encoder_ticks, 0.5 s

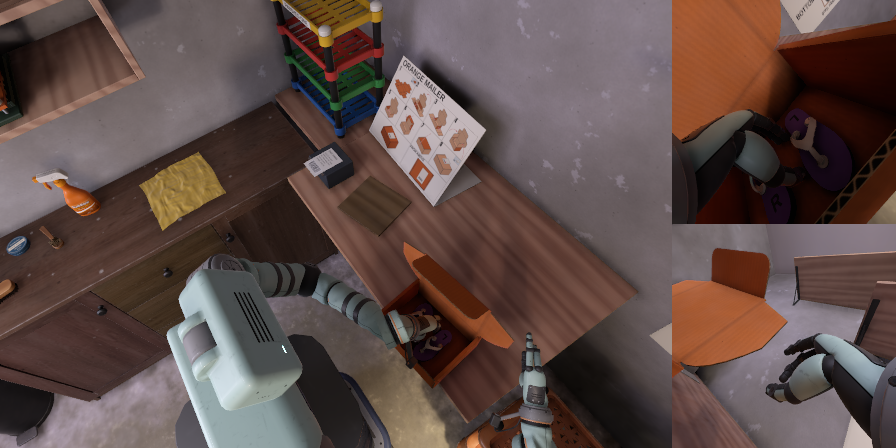R joints 23 45 -24 85 -17 38 47, 559 -206 963, 63 68 -38, 26 28 93, 32, tips 13 24 105, 18 89 104, 4 47 105. L joints 39 12 -54 104 39 -115 103, 427 -22 835, 1 -1 -100, -100 2 -1, 44, tips 12 -14 104, 17 -67 105, 4 -73 105. Torso joints 267. Base. Camera 157 -247 1941, 20 51 -84, 84 -53 -12
2310,2560,1779,3020,1859,2484,2586,32,13,24,105,18,89,104,4,47,105,2497,2188,1429,3227,2491,743,3220,44,12,-14,104,17,-67,105,4,-73,105,267,0,0,2048

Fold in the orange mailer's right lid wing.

2273,2543,1777,3107,1869,2407,2586,24,13,31,104,18,85,105,4,46,105,2497,2190,1420,3210,2489,760,3215,56,12,-6,105,17,-74,106,4,-74,105,266,0,0,2048
